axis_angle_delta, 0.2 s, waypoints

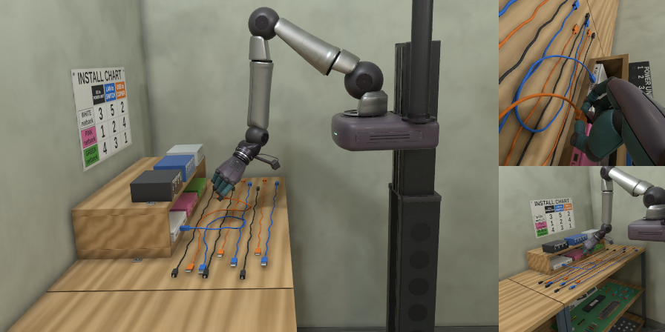R 516 53 78, 56 -10 -83, 17 99 0, 4, tips 19 33 107, 19 59 108, 7 45 62, -10 43 56, -22 42 51. Base. Camera 341 1432 496, 5 -97 -22, -100 -4 -5

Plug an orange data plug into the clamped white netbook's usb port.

position: 0.9 5.5 -0.8; rotation: -0.01 0.01 1.00 6.2; gripper: 0.0; thumb: 0.1 0.5 -0.2; index: 0.1 -0.6 -0.3; middle: 0.0 -0.1 0.1; ring: 0.0 0.0 0.0; little: 0.1 -0.1 0.1
